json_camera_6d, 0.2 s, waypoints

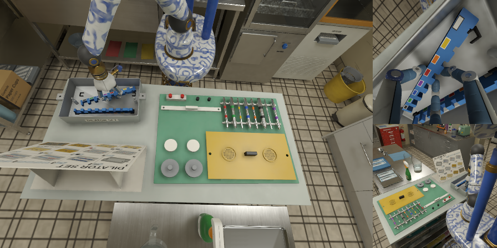R -363 -140 816, -9 41 91, 38 86 -35, 29, tips 0 -28 146, 16 11 144, -16 12 145. Base. Camera 732, 8 -41 -91
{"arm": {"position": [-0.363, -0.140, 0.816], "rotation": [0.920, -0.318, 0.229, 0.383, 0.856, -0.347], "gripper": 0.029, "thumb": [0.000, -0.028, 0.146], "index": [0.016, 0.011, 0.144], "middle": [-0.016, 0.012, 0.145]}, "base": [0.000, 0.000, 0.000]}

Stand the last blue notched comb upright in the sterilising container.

{"arm": {"position": [-0.350, -0.162, 0.760], "rotation": [0.924, -0.309, 0.227, 0.373, 0.860, -0.348], "gripper": 0.014, "thumb": [0.000, -0.019, 0.143], "index": [0.012, 0.006, 0.142], "middle": [-0.011, 0.007, 0.141]}, "base": [0.000, 0.000, 0.000]}
